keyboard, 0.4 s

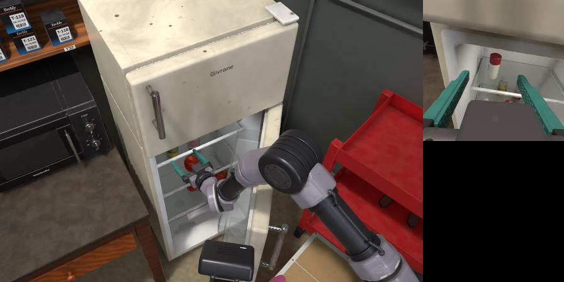R -97 1073 778, -50 28 82, 84 -5 54, 78. Camera 1306, 0 78 62, 100 0 0

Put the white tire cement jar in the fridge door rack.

> a36 f49 w70 k1 q6 j1
